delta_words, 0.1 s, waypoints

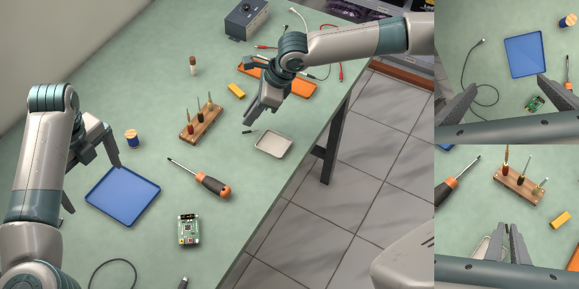R 20 988 827, -40 92 6, 13 -1 99, 14. L -321 879 568, 0 100 0, 61 0 79, 128. Camera 1056, -5 80 60, 100 6 0

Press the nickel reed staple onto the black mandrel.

R right 20 down 35 away 10 ccw 13 tipright 17 L right 0 tipaway 0
